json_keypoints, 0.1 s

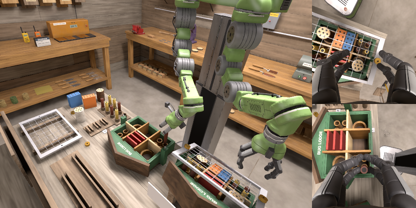R 394 139 962, 12 -48 -87, -97 -25 0, 0, tips 18 -7 146, 18 6 146, -18 16 147, -18 -16 147. L 289 541 1061, 0 0 -100, -54 84 0, 70, tips 19 43 147, 18 -43 147, -18 -43 147, -18 43 147. Base. Camera 823 662 1581, -46 -67 -57, -85 52 7
{"right": {"points": [378.7, 197.4, 1066.1, 403.4, 142.0, 962.1, 384.0, 136.9, 962.1], "thumb": [18.4, -7.2, 146.1], "index": [18.4, 5.8, 146.2], "middle": [-18.4, 15.8, 146.6], "ring": [-18.4, -15.8, 146.6]}, "left": {"points": [289.5, 541.0, 1181.4, 265.3, 578.8, 1061.4, 313.2, 503.2, 1061.3], "thumb": [18.5, 42.9, 146.6], "index": [18.4, -42.7, 147.1], "middle": [-18.4, -42.9, 147.1], "ring": [-18.4, 42.6, 146.7]}, "base": [0.0, 0.0, 0.000]}

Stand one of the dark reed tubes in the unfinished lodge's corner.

{"right": {"points": [378.4, 199.2, 1055.3, 403.3, 144.0, 951.2, 383.9, 138.9, 951.2], "thumb": [18.4, -4.8, 145.3], "index": [18.4, 2.7, 144.2], "middle": [-18.4, 10.5, 144.9], "ring": [-18.4, -10.4, 144.9]}, "left": {"points": [289.5, 541.5, 1181.2, 265.3, 579.3, 1061.2, 313.2, 503.6, 1061.1], "thumb": [18.5, 43.1, 146.6], "index": [18.4, -43.0, 147.1], "middle": [-18.4, -43.2, 147.1], "ring": [-18.4, 43.0, 146.7]}}
